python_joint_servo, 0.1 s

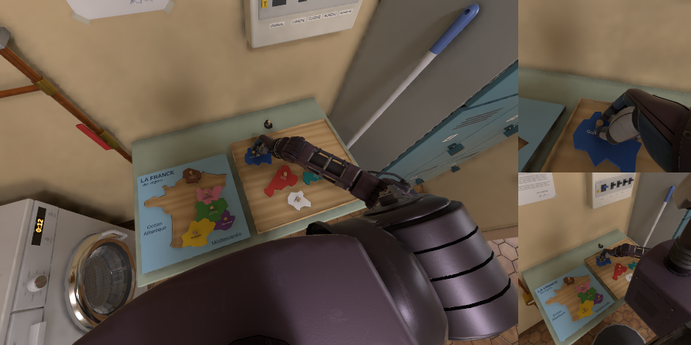R joints 12 42 -36 102 27 -39 66, 482 -141 942, 12 54 -83, 97 -22 0, 0, tips 12 30 105, 14 50 106, 6 37 55, -8 34 50, -18 34 45. Torso joints 845. Camera 110 -24 1545, 43 -15 -89, -34 -94 0
arm.servo_j([0.201, 0.733, -0.635, 1.778, 0.471, -0.675, 1.153])
arm.gripper.move(0.000)
arm.move_thumb(0.012, 0.030, 0.105)
arm.move_index(0.014, 0.050, 0.106)
arm.move_middle(0.006, 0.037, 0.055)
arm.move_ring(-0.008, 0.034, 0.050)
arm.move_little(-0.018, 0.034, 0.045)
torso.move(0.845)

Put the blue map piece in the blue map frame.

arm.servo_j([0.200, 0.734, -0.634, 1.781, 0.471, -0.677, 1.154])
arm.move_thumb(0.014, 0.040, 0.101)
arm.move_index(0.015, 0.040, 0.102)
arm.move_middle(0.006, 0.037, 0.053)
arm.move_ring(-0.009, 0.035, 0.048)
arm.move_little(-0.018, 0.035, 0.043)
